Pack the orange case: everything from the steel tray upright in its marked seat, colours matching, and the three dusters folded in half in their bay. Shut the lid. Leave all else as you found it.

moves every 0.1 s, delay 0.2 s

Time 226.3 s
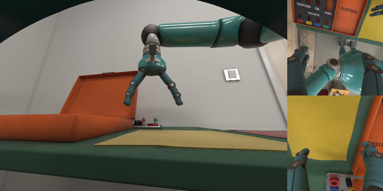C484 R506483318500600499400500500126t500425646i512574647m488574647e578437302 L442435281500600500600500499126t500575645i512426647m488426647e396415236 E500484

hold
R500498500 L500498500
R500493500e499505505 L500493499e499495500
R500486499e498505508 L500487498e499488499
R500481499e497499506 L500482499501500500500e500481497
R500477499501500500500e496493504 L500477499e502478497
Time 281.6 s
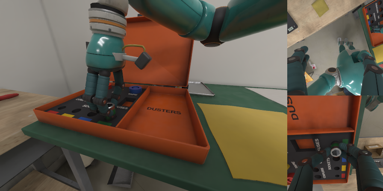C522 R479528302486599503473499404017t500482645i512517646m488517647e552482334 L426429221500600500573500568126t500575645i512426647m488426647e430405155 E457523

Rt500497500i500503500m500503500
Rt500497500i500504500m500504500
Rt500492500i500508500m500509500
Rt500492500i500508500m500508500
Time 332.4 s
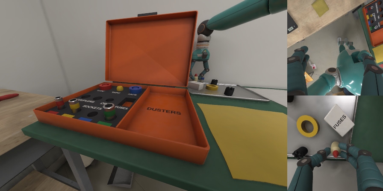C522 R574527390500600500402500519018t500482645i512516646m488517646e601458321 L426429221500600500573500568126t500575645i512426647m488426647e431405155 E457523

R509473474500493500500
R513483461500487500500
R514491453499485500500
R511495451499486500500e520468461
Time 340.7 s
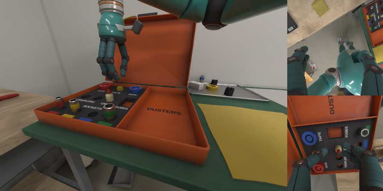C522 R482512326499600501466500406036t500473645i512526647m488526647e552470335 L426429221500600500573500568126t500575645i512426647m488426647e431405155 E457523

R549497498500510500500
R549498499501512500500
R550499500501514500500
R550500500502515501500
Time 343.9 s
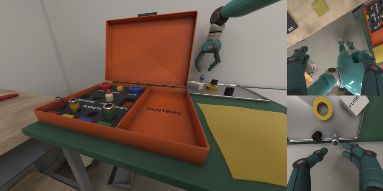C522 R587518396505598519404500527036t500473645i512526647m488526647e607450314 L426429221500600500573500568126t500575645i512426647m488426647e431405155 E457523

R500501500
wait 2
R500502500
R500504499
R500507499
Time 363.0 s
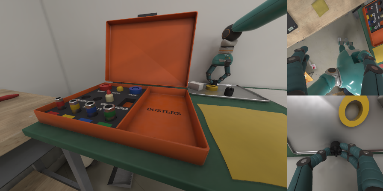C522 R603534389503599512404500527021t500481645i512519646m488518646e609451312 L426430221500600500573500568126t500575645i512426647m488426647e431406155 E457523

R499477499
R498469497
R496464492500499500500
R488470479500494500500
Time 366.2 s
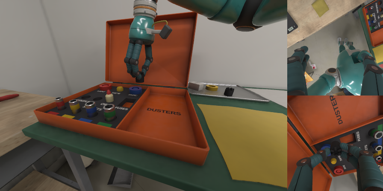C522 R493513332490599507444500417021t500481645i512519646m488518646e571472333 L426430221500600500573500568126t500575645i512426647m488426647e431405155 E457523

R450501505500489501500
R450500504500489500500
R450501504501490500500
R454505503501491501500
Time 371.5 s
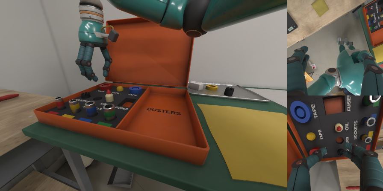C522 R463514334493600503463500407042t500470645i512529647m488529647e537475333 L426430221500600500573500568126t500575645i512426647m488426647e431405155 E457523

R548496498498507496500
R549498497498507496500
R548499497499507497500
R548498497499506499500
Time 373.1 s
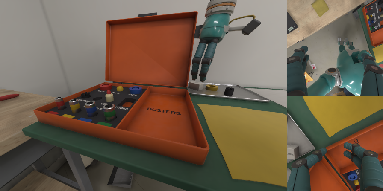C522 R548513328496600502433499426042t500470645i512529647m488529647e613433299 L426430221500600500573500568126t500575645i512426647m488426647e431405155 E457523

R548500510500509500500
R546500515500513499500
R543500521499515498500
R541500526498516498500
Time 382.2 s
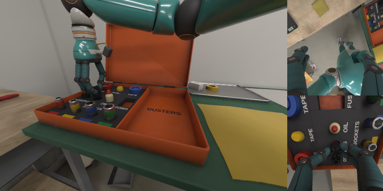C522 R457526331500600500472500404021t500481645i512519646m488519646e531478331 L426430221500600500573500568126t500575645i512426647m488426647e431405155 E457523

R500501500
R501502500
R501503500
R500504501
R500505501
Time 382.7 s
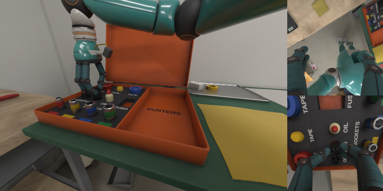C522 R457527331500600500472500404021t500481645i512519646m488519646e531478331 L426430221500600500573500568126t500575645i512426647m488426647e431405155 E457523

R500506500
R500506499
R500506500
R500505500
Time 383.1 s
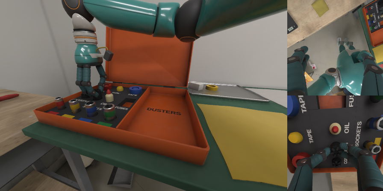C522 R457529331500600500472500404021t500481645i512519646m488519646e531479331 L426430221500600500573500568126t500575645i512426647m488426647e431405155 E457523

R500505500
R500504500
R500503500
hold
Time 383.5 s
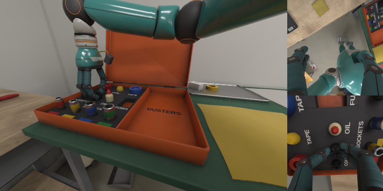C522 R457531331500600500472500404021t500481645i512519646m488519646e531480330 L426430221500600500573500568126t500575645i512426647m488426647e431405155 E457523

hold
hold
Rt500508498i500493498m500493498
Rt500501500i500499500m500499500
Rt500499500i500501500m500501500
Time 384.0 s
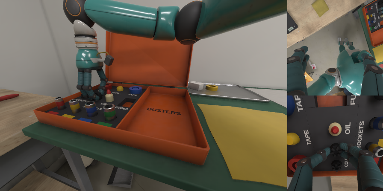C522 R457532331500600500472500404021t500481645i512519646m488519646e531481330 L426430221500600500573500568126t500575645i512426647m488426647e431405155 E457523

Rt500498500i500503500m500503500
Rt500497500i500504500m500504500
Rt500494500i500507500m500506500
Rt500494500i500507500m500506500
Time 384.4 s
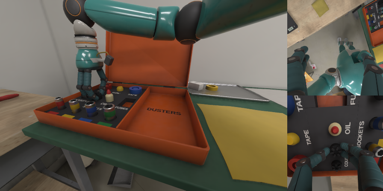C522 R457532331500600500472500404026t500478646i512521647m488522647e531481330 L426430221500600500573500568126t500575645i512426647m488426647e431405155 E457523

Rt500495500
Ri500502500
hold
hold
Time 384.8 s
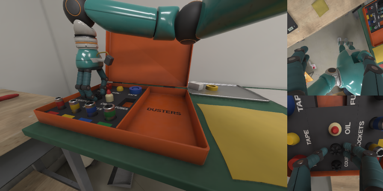C522 R457532331500600500472500404039t500472646i512528647m488528647e531480330 L426430221500600500573500568126t500575645i512426647m488426647e431405155 E457523

hold
R500496500t500494500i500506500m500506500
R500491500t500486500i500514500m500514500
R500484500
R501478500
R505471500
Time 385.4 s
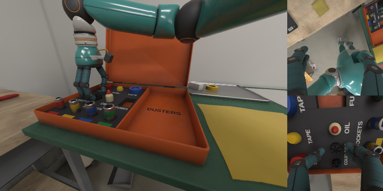C522 R457529331500600500472500404057t500462646i512536647m488536647e531480330 L426430221500600500573500568126t500575645i512426647m488426647e431405155 E457523

R513468500
R528475499e525485507
R542486499500501500500
R549493500
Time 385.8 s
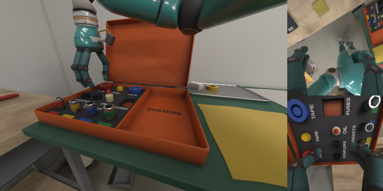C522 R461517331499600500473500404067t500458646i512541647m488542647e533474332 L426430221500600500573500568126t500575645i512426647m488426647e431405155 E457523

R550496500500501499500
R549496500499501499500
R549496499499502500500
R549497498
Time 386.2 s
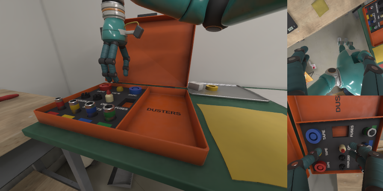C522 R482514331500600501471501404067t500458646i512542647m488542647e552471335 L426430221500600500573500568126t500575645i512426647m488426647e431405155 E457523

R550498498
R550499498
R549499497
R550500497500501499500
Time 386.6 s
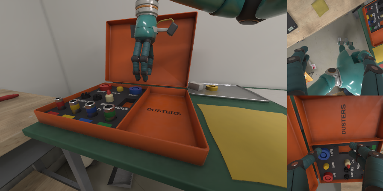C522 R503513330499600501470500405067t500458646i512542647m488542647e575468333 L426430221500600500573500568126t500575645i512426647m488426647e431405155 E457523

R550501497
R549501496
R550500496
R550500496
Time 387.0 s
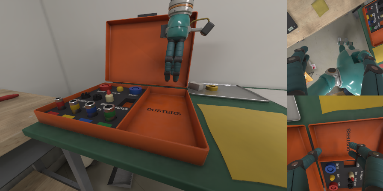C522 R525513329500600501469501405067t500458646i512542647m488542647e597458323 L426430221500600500573500568126t500575645i512426647m488426647e431405155 E457523

R550501497e525452448
R550500500e518461450
R549500504
R548501511
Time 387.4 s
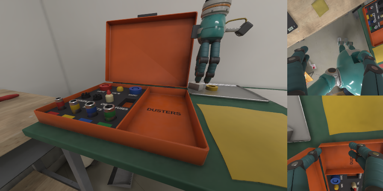C522 R546513328500600501469501405067t500458646i512542647m488542647e612437302 L426430221500600500573500568126t500575645i512426647m488426647e431406155 E457523

R546500518499501499500
R541500526
R536500534500501499500
R530500540
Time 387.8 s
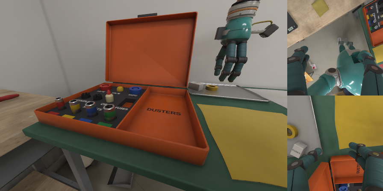C522 R566514333500600500468500405067t500458646i512542647m488542647e616427286 L426430221500600500573500568126t500575645i512426647m488426647e431406155 E457523

R525500543500501500500
R522501544500502499500
R521501544
R520505543501501499500
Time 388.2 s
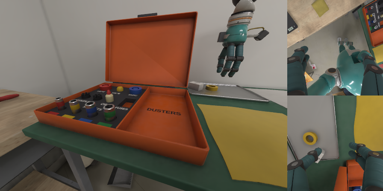C522 R578513349499600500467500406067t500458646i512542647m488542647e616430290 L426430221500600500573500568126t500575645i512426647m488426647e431406155 E457523

R519512540501501500500
R513524529
R507532516
R503533508
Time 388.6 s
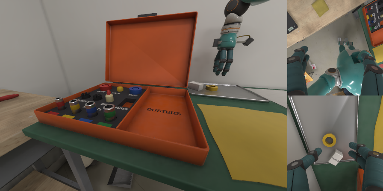C522 R587517369499600500465500406067t500457646i512542647m488542647e614438300 L426430221500600500573500568126t500575645i512426647m488426647e431406155 E457523

R501530504
R500524502
R501518501
R500513501
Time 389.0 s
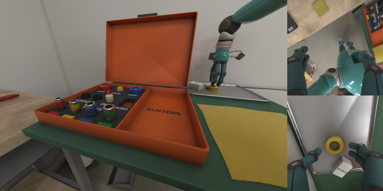C522 R588531372500600500465500406067t500457646i512542647m488542647e612444307 L426430221500600500573500568126t500575645i512426647m488426647e431406155 E457523

R500508501
hold
R500501500
hold
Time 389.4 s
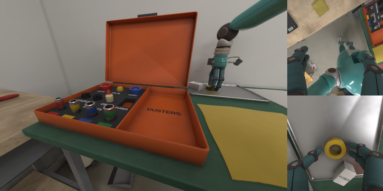C522 R588536373500600501464500407067t500457646i512542647m488542647e611446308 L426430221500600500573500568126t500575645i512426647m488426647e431405155 E457523

hold
Rt500504500i500496500m500496500
Rt500512500i500488500m500488500
Rt500512500i500488500m500488500
Rt500512500i500488500m500488500
Rt500501500i500499500m500499500
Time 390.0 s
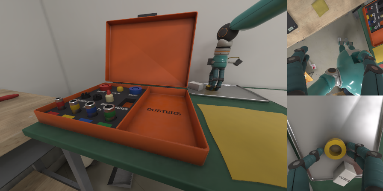C522 R588536373500600501464501407053t500465646i512535647m488535647e611446308 L426430221500600500573500568126t500575645i512426647m488426647e431405155 E457523

Rt500507498i500496499m500496499
Rt500513496i500492497m500491497
Rt500516495i500489497m500488497
Ri500489497
Rt500516496i500487497m500487497
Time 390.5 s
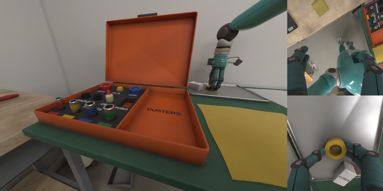C522 R588536373500600501464501407046t500468646i512532647m488532647e611446308 L426430221500600500573500568126t500575645i512426647m488426647e431405155 E457523

hold
hold
R500496500
R501491500
R501484500
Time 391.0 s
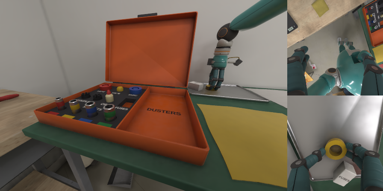C522 R588536373500600501464500407046t500469645i512531646m488532646e611446308 L426430221500600500573500568126t500575645i512426647m488426647e431405155 E457523

R501478499
R500470497
R499466492
R493470479500503500500
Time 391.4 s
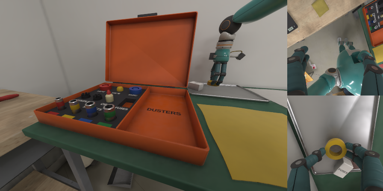C522 R589528372500600501465501407046t500469645i512531646m488532646e612444306 L426430221500600500573500568126t500575645i512426647m488426647e431405155 E457523

R487479465500506500500
R483489458500507500500
R481495455499508500500
R480498455499508500500
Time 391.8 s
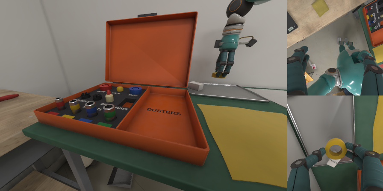C522 R585517361500600501459501409046t500469645i512531646m488532646e614435298 L426430221500600500573500568126t500575645i512426647m488426647e431405155 E457523

R480498455499507501500
R478498457500507501500e503488478
R474497459500507501500
R468498464499508500500
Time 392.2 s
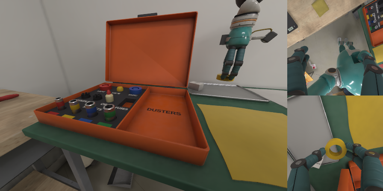C522 R577516342500600501449501414045t500469645i512531646m488532646e616427287 L426430221500600500573500568126t500575645i512426647m488426647e431405155 E457523

R462498471499509500500
R456499481499508501500
R453499489500508501500
R451499497500508501500
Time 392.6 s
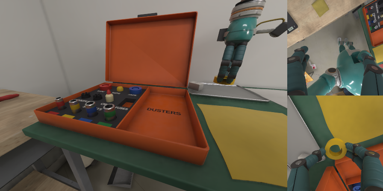C522 R562515327501600501439501421045t500469645i512531646m488532646e615424284 L426430221500600500573500568126t500575645i512426647m488426647e431405155 E457523

R451499502500507501500
R450499504500507500500
R450499504500507500500
R450499506500508501500
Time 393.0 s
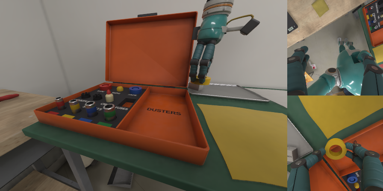C522 R541514326500600501431501427045t500469645i512531646m488532646e611435301 L426430221500600500573500568126t500575645i512426647m488426647e431405155 E457523

R450500508500507501500e455552543
R451501510500507500500
R452501513500506500500
R453501517500506500500
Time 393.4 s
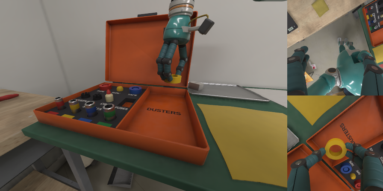C522 R520514329500600500424500435045t500469645i512531646m488532646e597460323 L426429221500600500573500568126t500575645i512426647m488426647e431405155 E457523

R455502520500506500500
R457503522501505501500
R458504523501505501500e458502507
R457504524500505500500e458495504
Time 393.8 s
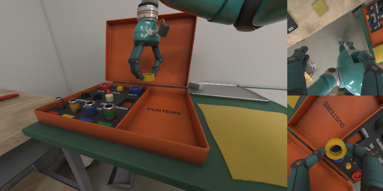C522 R502514335501600500419500442045t500469645i512531646m488532646e575472333 L426429221500600500573500568126t500575645i512426647m488426647e431405155 E457523

R458503524501505500500e458497502
R462505523501505501500
R469510520500504501500
R478512517
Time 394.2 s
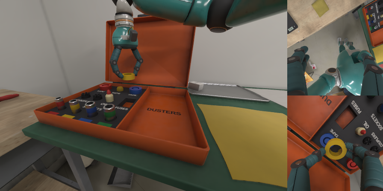C522 R481516347501600500414501449045t500469645i512531646m488532646e556472335 L426430221500600500573500568126t500575645i512426647m488426647e431405155 E457523

R487515512
R493514507501500500500
R496509505
R498504502
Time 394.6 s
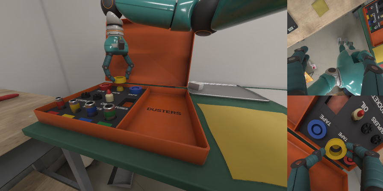C522 R473521353500600500413500451045t500469645i512531646m488532646e544474334 L426429221500600500573500568126t500575645i512426647m488426647e431405155 E457523

hold
hold
hold
R500501500
R500503500
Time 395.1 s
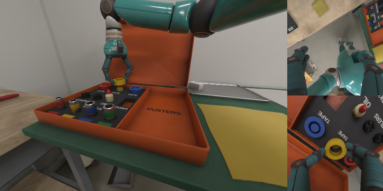C522 R472523354500600500413500451045t500469645i512531646m488532646e543475334 L426429221500600500573500568126t500575645i512426647m488426647e431405155 E457523

R500504500
R500505500
R500505500
R500506500
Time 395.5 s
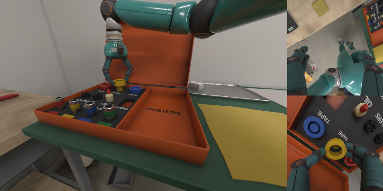C522 R472524354500600500413500451045t500469645i512531646m488532646e543476334 L426429221500600500573500568126t500575645i512426647m488426647e431405155 E457523

R500506500
R500506500
R500505500
R500505500
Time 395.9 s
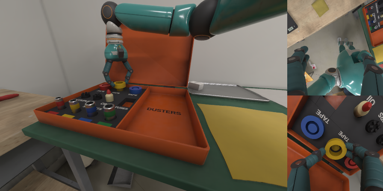C522 R472526354500600500413500451045t500469645i512531646m488532646e543477334 L426429221500600500573500568126t500575645i512426647m488426647e431405155 E457523

R500506500
R500506500
R500505500
R500504500
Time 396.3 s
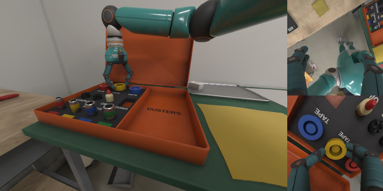C522 R472529354500600500413500451045t500469645i512531646m488532646e544478334 L426429221500600500573500568126t500575645i512426647m488426647e431405155 E457523

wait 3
Rt500509498i500493499m500492499
Rt500501500i500499500m500499500
Rt500499500i500501500m500501500
Rt500498500i500503500m500503500
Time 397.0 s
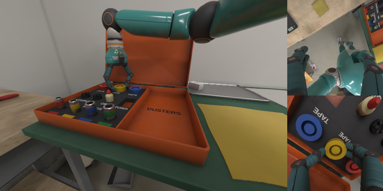C522 R472531354500600500413500451046t500469645i512531646m488532646e544479334 L426429221500600500573500568126t500575645i512426647m488426647e431405155 E457523

Rt500497500i500504500m500504500
Rt500493500i500507500m500506500
Ri500505500m500504500
hold
hold
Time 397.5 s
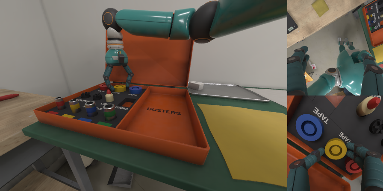C522 R472531354500600500413500451055t500464645i512536647m488536647e544479334 L426429221500600500573500568126t500575645i512426647m488426647e431405155 E457523

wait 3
R500496500t500494500i500506500m500507500
R501492499
R501484498i500505500
R502477497m500502500
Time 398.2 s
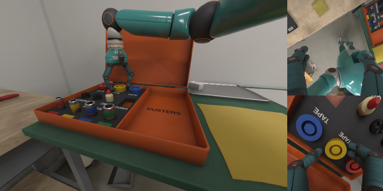C522 R472530354500600500413500451064t500459645i512540647m488540647e544479334 L426429221500600500573500568126t500575645i512426647m488426647e431405155 E457523

R505471495500499500500
R512470491500497500500
R524477483500491500500
R535488477500486500500e538491502
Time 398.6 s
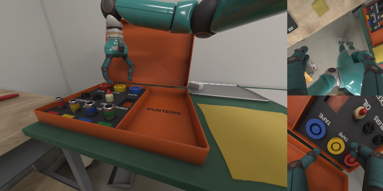C522 R473521353500600501413500451073t500454645i512544647m488545647e545475334 L426429221500600500573500568126t500575645i512426647m488426647e431405155 E457523

R541494474499484500500
R542496473499484500500
R542498473499484499500
R542498473499483499500
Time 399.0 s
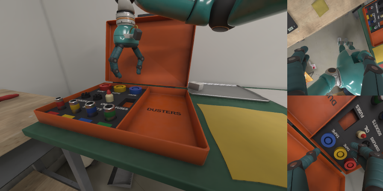C522 R487514344499600501423500436073t500454645i512545647m488545647e560471335 L426430221500600500573500568126t500575645i512426647m488426647e431405155 E457523

R544498476499483499500
R547498479499483499500
R548498483499484500500
R549499487499486500500
